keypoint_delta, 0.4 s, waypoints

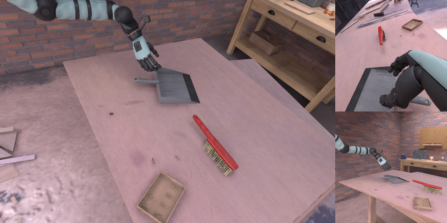R 30 539 828, 66 70 29, 13 27 -95, 56, tips 15 12 124, 24 83 126, 5 82 125, -14 83 122, -36 83 109. Base. Camera 1536, 11 72 68, 99 -15 0

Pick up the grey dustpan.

R500584501500498503501500495t500500500i500500500m500500500r500500500l500500500 B500500500
